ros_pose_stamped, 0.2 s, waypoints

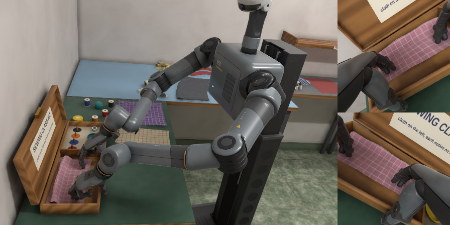R 641 23 834, -9 17 -98, 98 -18 -12, 76, tips 16 1 123, 28 92 125, 6 94 125, -13 41 67. L 668 185 834, -14 -12 -98, -98 17 12, 76, tips 17 -1 124, 28 -93 125, 6 -95 125, -13 -40 66. Camera 715 984 1625, -31 -82 -48, -95 29 12
right_pose: {position: {x: 0.6407, y: 0.0226, z: 0.8343}, orientation: {x: -0.769, y: -0.632, z: -0.019, w: 0.092}}
right_gripper: {position: 0.0760}
right_thumb: {thumb_x: 0.0163, thumb_y: 0.0005, thumb_z: 0.1231}
right_index: {index_x: 0.0277, index_y: 0.0921, index_z: 0.1246}
right_middle: {middle_x: 0.0056, middle_y: 0.0939, middle_z: 0.1252}
right_ring: {ring_x: -0.0131, ring_y: 0.0406, ring_z: 0.0666}
left_pose: {position: {x: 0.6680, y: 0.1846, z: 0.8339}, orientation: {x: 0.645, y: -0.758, z: 0.001, w: 0.094}}
left_gripper: {position: 0.0762}
left_thumb: {thumb_x: 0.0166, thumb_y: -0.0011, thumb_z: 0.1238}
left_index: {index_x: 0.0277, index_y: -0.0925, index_z: 0.1248}
left_middle: {middle_x: 0.0056, middle_y: -0.0950, middle_z: 0.1247}
left_ring: {ring_x: -0.0131, ring_y: -0.0399, ring_z: 0.0664}

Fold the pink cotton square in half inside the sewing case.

right_pose: {position: {x: 0.6418, y: 0.0219, z: 0.8359}, orientation: {x: -0.769, y: -0.633, z: -0.019, w: 0.093}}
right_gripper: {position: 0.0949}
right_thumb: {thumb_x: 0.0169, thumb_y: -0.0103, thumb_z: 0.1226}
right_index: {index_x: 0.0287, index_y: 0.1034, index_z: 0.1241}
right_middle: {middle_x: 0.0056, middle_y: 0.1052, middle_z: 0.1242}
right_ring: {ring_x: -0.0131, ring_y: 0.0407, ring_z: 0.0666}
left_pose: {position: {x: 0.6686, y: 0.1847, z: 0.8360}, orientation: {x: 0.645, y: -0.759, z: 0.002, w: 0.095}}
left_gripper: {position: 0.0960}
left_thumb: {thumb_x: 0.0166, thumb_y: 0.0109, thumb_z: 0.1228}
left_index: {index_x: 0.0288, index_y: -0.1025, index_z: 0.1248}
left_middle: {middle_x: 0.0056, middle_y: -0.1054, middle_z: 0.1247}
left_ring: {ring_x: -0.0131, ring_y: -0.0398, ring_z: 0.0664}
